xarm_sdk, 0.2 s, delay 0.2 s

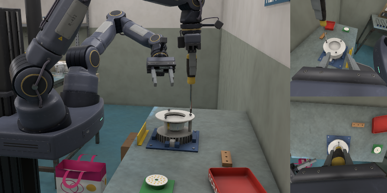R 512 21 250, 5 1 -100, 13 -99 0, 29. L 404 130 183, 22 -79 -57, -96 -27 0, 52. Base. Camera 543 -1013 415, -17 95 -24, 98 18 0
right.set_servo_cartesian([511.8, 20.9, 249.9, 179.9, -3.1, 7.7])
right.set_gripper_position(222)
left.set_servo_cartesian([404.1, 130.4, 183.4, 179.9, -55.2, -74.5])
left.set_gripper_position(404)
base.move(0.0, 0.0, 0.0)

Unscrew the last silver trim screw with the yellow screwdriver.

right.set_servo_cartesian([512.4, 19.9, 250.3, 180.0, -2.8, -49.2])
right.set_gripper_position(1)
left.set_servo_cartesian([404.1, 130.4, 183.4, 179.9, -55.2, -74.6])
